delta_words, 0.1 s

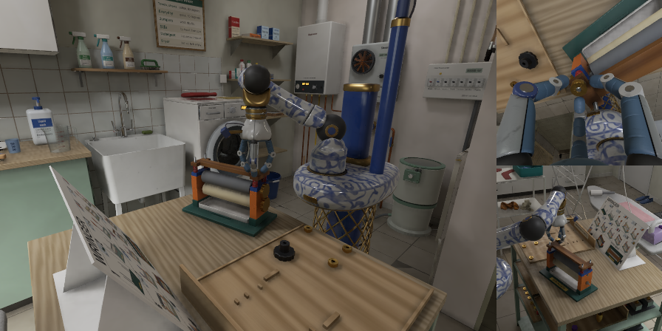R 23 247 737, 0 100 0, 14 0 99, 34, tips 0 -25 146, 22 13 146, -21 13 147. Base. Camera 444, 0 30 95, 100 -1 0

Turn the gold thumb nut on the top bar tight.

R right 0 tipaway 0 close 1t500502500i498499500m502499500 B500500500
